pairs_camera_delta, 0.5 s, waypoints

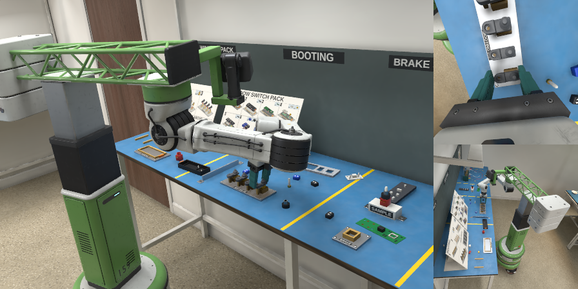R 155 133 1466, -6 84 53, 76 -31 58, 53. Base. Camera 1581, -10 -92 -37

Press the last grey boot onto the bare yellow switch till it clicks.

position x=+2 y=+8 z=+1 rotation rx=+5.5 ry=-2.4 rz=+4.4 grip=-10 | base forward=+0 left=+0 turn_left=+0.0
